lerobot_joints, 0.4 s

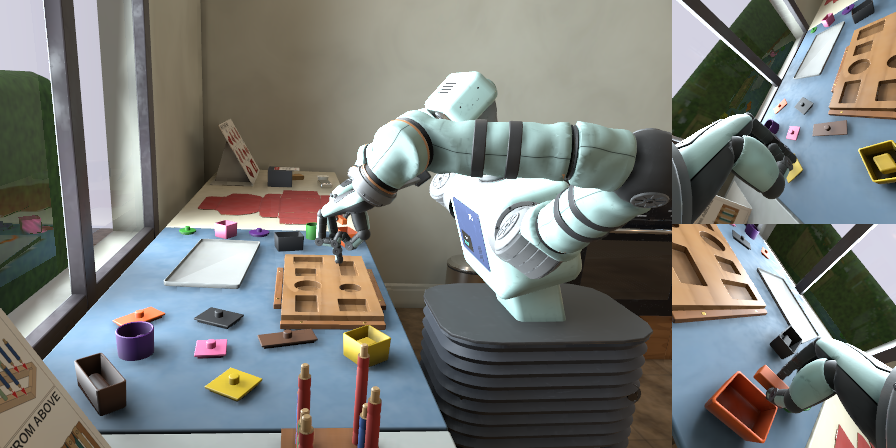R joints 54 140 -50 138 123 -24 8, 414 -352 883, 1 0 -100, 94 34 1, 6, tips 13 25 104, 13 51 105, 6 36 58. L joints 53 129 -24 114 150 -61 3, 474 354 1002, 0 0 -100, -87 50 0, 0, tips 18 -37 68, 15 -40 105, 5 -37 63. Torso joints 105. Base. Camera 536 1065 1247, -7 -96 -26, -100 6 5
{"right_j1.pos": 54.2, "right_j2.pos": 139.7, "right_j3.pos": -50.0, "right_j4.pos": 138.4, "right_j5.pos": 122.6, "right_j6.pos": -23.6, "right_j7.pos": 8.2, "right_grip.pos": 7, "right_thumb_x.pos": 13.0, "right_thumb_y.pos": 25.4, "right_thumb_z.pos": 103.9, "right_index_x.pos": 13.0, "right_index_y.pos": 51.1, "right_index_z.pos": 104.9, "right_middle_x.pos": 5.7, "right_middle_y.pos": 36.4, "right_middle_z.pos": 58.0, "left_j1.pos": 52.5, "left_j2.pos": 128.5, "left_j3.pos": -24.1, "left_j4.pos": 113.8, "left_j5.pos": 150.2, "left_j6.pos": -60.6, "left_j7.pos": 3.3, "left_grip.pos": 0, "left_thumb_x.pos": 17.8, "left_thumb_y.pos": -36.7, "left_thumb_z.pos": 67.5, "left_index_x.pos": 14.7, "left_index_y.pos": -40.4, "left_index_z.pos": 104.7, "left_middle_x.pos": 5.2, "left_middle_y.pos": -36.9, "left_middle_z.pos": 62.8, "t1.pos": 105.1, "forward.pos": 0.0, "left.pos": 0.0, "turn_left.pos": 0.0}

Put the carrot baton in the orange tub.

{"right_j1.pos": 57.2, "right_j2.pos": 142.1, "right_j3.pos": -56.7, "right_j4.pos": 141.5, "right_j5.pos": 122.7, "right_j6.pos": -21.2, "right_j7.pos": 3.6, "right_grip.pos": 2, "right_thumb_x.pos": 13.1, "right_thumb_y.pos": 28.1, "right_thumb_z.pos": 103.2, "right_index_x.pos": 13.1, "right_index_y.pos": 48.5, "right_index_z.pos": 104.2, "right_middle_x.pos": 5.7, "right_middle_y.pos": 36.4, "right_middle_z.pos": 58.2, "left_j1.pos": 52.5, "left_j2.pos": 128.5, "left_j3.pos": -24.0, "left_j4.pos": 113.8, "left_j5.pos": 150.2, "left_j6.pos": -60.6, "left_j7.pos": 3.3, "left_grip.pos": 0, "left_thumb_x.pos": 17.8, "left_thumb_y.pos": -36.8, "left_thumb_z.pos": 67.6, "left_index_x.pos": 13.9, "left_index_y.pos": -40.0, "left_index_z.pos": 105.0, "left_middle_x.pos": 5.2, "left_middle_y.pos": -36.9, "left_middle_z.pos": 62.7, "t1.pos": 105.0, "forward.pos": 0.0, "left.pos": -0.1, "turn_left.pos": 0.0}
